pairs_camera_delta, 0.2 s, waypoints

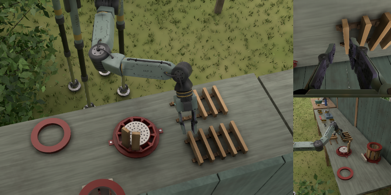R 173 128 1350, 15 92 36, 98 -18 5, 30. Base. Camera 2058, 5 -57 -82

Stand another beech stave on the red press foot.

position x=+12 y=+5 z=+11 rotation rx=-0.6 ry=-7.6 rz=-1.0 | base forward=+0 left=+0 turn_left=+0.0
